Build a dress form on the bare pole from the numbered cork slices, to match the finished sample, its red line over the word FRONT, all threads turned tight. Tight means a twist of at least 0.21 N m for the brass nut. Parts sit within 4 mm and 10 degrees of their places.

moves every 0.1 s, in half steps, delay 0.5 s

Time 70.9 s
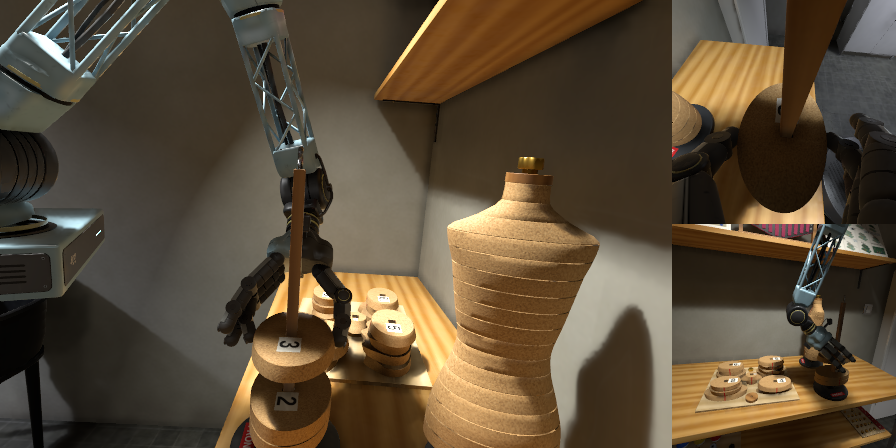C509 R489565379504570429400500495109t500430676i530594676m500563678r470595676e445413400

Rm500501500
Rt500501501m500501500
Rt500499500m500503500
Rt500493500i500510495m500509500r500510495
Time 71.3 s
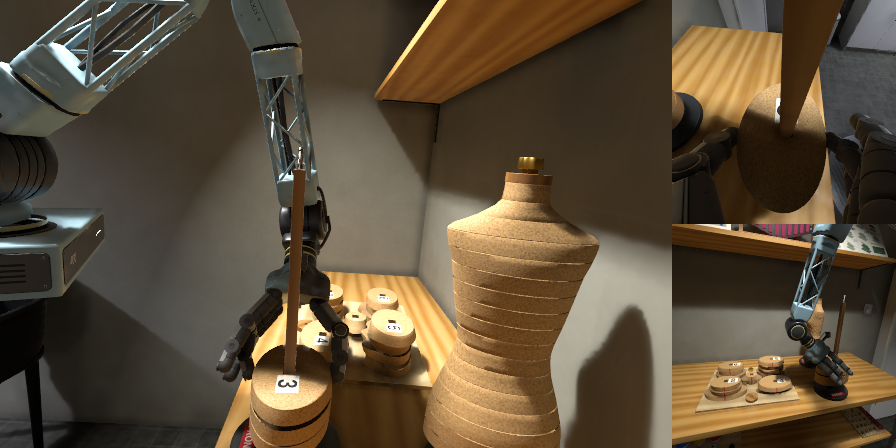C509 R489578379504570429400500494110t500429676i530594676m500563678r470595676e455422403

Rt500490500i500519490m500511500r500517491
Rt500491500i500523486r500522486
R500496502t500497500r500518487
R499484512i500510492r500510492
R499468528t500500499i500508493m500499500r500508493
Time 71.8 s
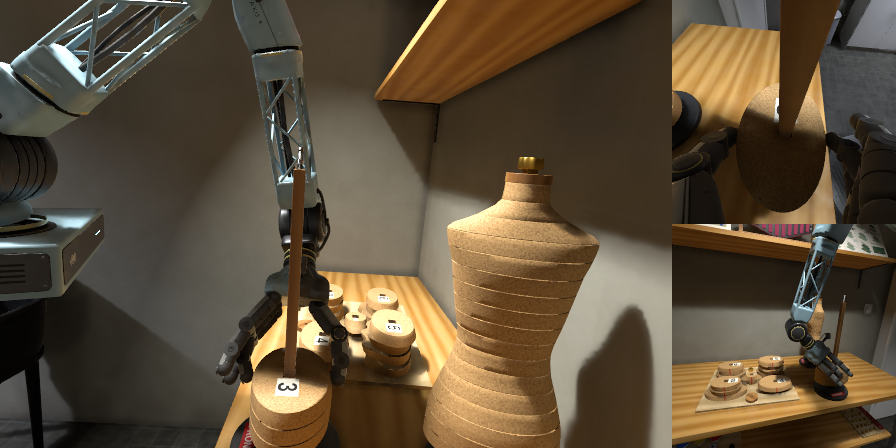C509 R488578379504570429400500494116t500426676i530594676m500566678r470595676e455422403

R498456554t500503500m500496500
R497454576t500505500
R500462592t500505500
R501474602500502500500t500504500e494500534
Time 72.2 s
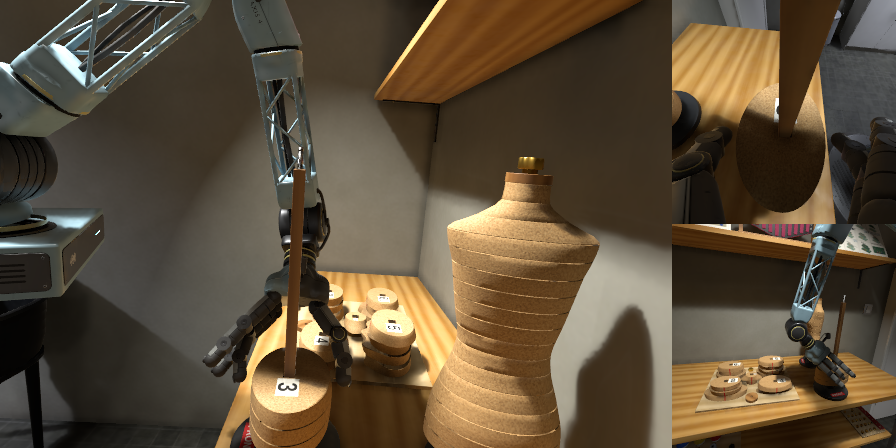C509 R488578379504571429400500494135t500417676i530616664m500576678r470617664e455422403

R509488605500504498500t500503500
R515498605t500503500
R521506605500506500500i500499501m500493501r500499501
R527510603500506500500t500500499i500501500m500499500r500501500
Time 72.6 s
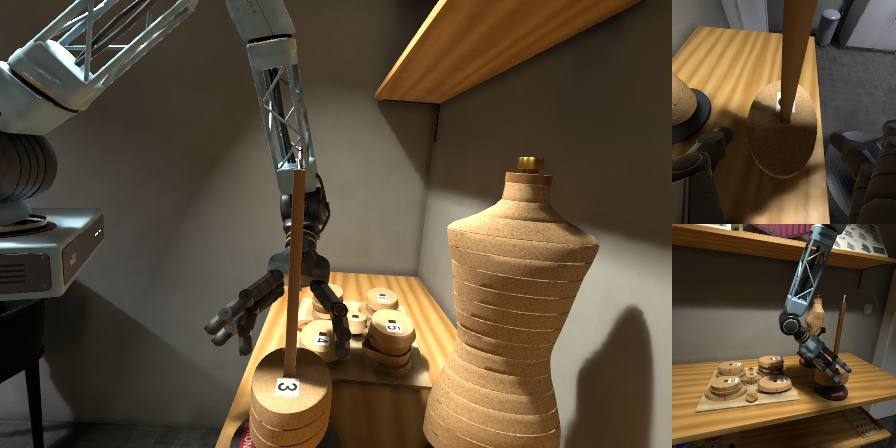C509 R488571389504571429400500494130t500420676i530624657m500573678r470624657e449417406

R529514601500506500500t500501500m500498500
R527514603500506500500m500503499
R527512603500506498500t500501500
R526512595500504498500
